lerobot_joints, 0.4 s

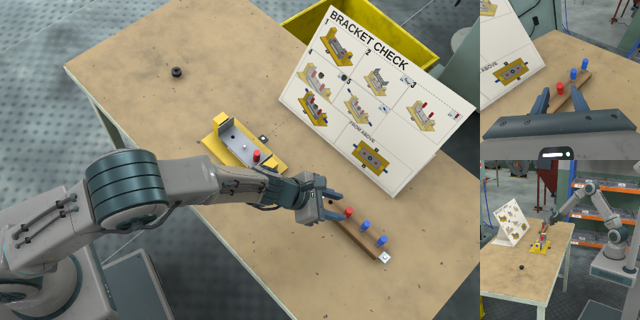R joints 21 40 17 105 46 -30 139, 726 -152 92, 74 -36 -56, -44 -90 0, 42. Torso joints 518. Base. Camera 342 -366 1013, 23 41 -88, 89 -46 2
{"j1.pos": 21.0, "j2.pos": 40.4, "j3.pos": 16.9, "j4.pos": 105.0, "j5.pos": 45.8, "j6.pos": -29.6, "j7.pos": 139.1, "grip.pos": 38, "t1.pos": 518.3, "forward.pos": 0.0, "left.pos": 0.0, "turn_left.pos": 0.0}

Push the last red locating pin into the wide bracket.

{"j1.pos": 21.1, "j2.pos": 45.9, "j3.pos": 16.7, "j4.pos": 99.8, "j5.pos": 44.2, "j6.pos": -29.6, "j7.pos": 139.0, "grip.pos": 38, "t1.pos": 518.3, "forward.pos": 0.0, "left.pos": 0.0, "turn_left.pos": 0.0}
